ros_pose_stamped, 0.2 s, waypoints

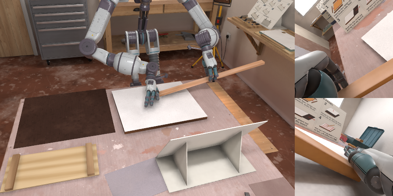R 657 -143 726, 44 -11 -89, 79 -43 45, 32, tips 66 131 91, 37 177 119, 6 189 125. L 637 244 868, 4 17 -99, -100 -1 -4, 28, tips 17 -32 153, 30 -80 154, 6 -81 154. Base. Camera 1862 -552 1678, -78 24 -57, 29 96 2
right_pose: {position: {x: 0.6568, y: -0.1433, z: 0.7264}, orientation: {x: 0.829, y: 0.507, z: 0.163, w: 0.169}}
right_gripper: {position: 0.0323}
right_thumb: {thumb_x: 0.0658, thumb_y: 0.1305, thumb_z: 0.0907}
right_index: {index_x: 0.0375, index_y: 0.1770, index_z: 0.1194}
right_middle: {middle_x: 0.0065, middle_y: 0.1895, middle_z: 0.1255}
left_pose: {position: {x: 0.6370, y: 0.2442, z: 0.8676}, orientation: {x: -0.709, y: 0.700, z: 0.046, w: 0.073}}
left_gripper: {position: 0.0280}
left_thumb: {thumb_x: 0.0170, thumb_y: -0.0322, thumb_z: 0.1529}
left_index: {index_x: 0.0296, index_y: -0.0803, index_z: 0.1540}
left_middle: {middle_x: 0.0055, middle_y: -0.0810, middle_z: 0.1540}
base: {forward: 0.0000, left: 0.0000, turn_left: 0.000}

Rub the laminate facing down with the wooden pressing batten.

right_pose: {position: {x: 0.6568, y: -0.2045, z: 0.7007}, orientation: {x: 0.823, y: 0.509, z: 0.154, w: 0.198}}
right_gripper: {position: 0.0327}
right_thumb: {thumb_x: 0.0660, thumb_y: 0.1298, thumb_z: 0.0918}
right_index: {index_x: 0.0373, index_y: 0.1771, index_z: 0.1196}
right_middle: {middle_x: 0.0064, middle_y: 0.1888, middle_z: 0.1260}
left_pose: {position: {x: 0.6387, y: 0.1820, z: 0.8659}, orientation: {x: -0.707, y: 0.702, z: 0.048, w: 0.070}}
left_gripper: {position: 0.0130}
left_thumb: {thumb_x: 0.0238, thumb_y: -0.0602, thumb_z: 0.1441}
left_index: {index_x: 0.0295, index_y: -0.0627, index_z: 0.1482}
left_middle: {middle_x: 0.0059, middle_y: -0.0719, middle_z: 0.1512}
base: {forward: -0.0002, left: 0.0001, turn_left: 0.001}
